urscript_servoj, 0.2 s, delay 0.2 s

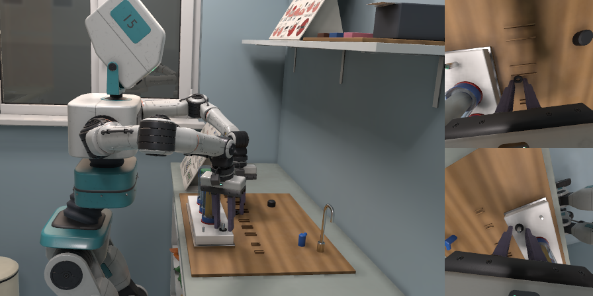R joints 113 58 -120 118 -82 65 -6, 421 -222 66, 8 16 -98, -88 47 0, 34. L joints 97 14 -109 83 -80 69 -20, 493 19 25, 2 -8 -100, 100 7 2, 23. Torso joints 326. Base. Camera 252 -1618 619, 11 97 -22, 99 -10 5
servoj([1.9773, 1.0039, -2.0949, 2.0537, -1.4386, 1.1399, -0.1066]) # right
rq_move(188) # right
servoj([1.6981, 0.2416, -1.9043, 1.4440, -1.3894, 1.2047, -0.3454]) # left
rq_move(210) # left
set_torso([0.326])
set_base([0.000, 0.000, 0.0000])

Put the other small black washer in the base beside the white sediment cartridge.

servoj([2.0225, 0.9857, -2.0520, 2.0118, -1.3658, 1.2130, -0.0746]) # right
servoj([1.7440, 0.2593, -1.8715, 1.4633, -1.3556, 1.2497, -0.3476]) # left
rq_move(219) # left
set_base([0.000, 0.000, 0.0002])
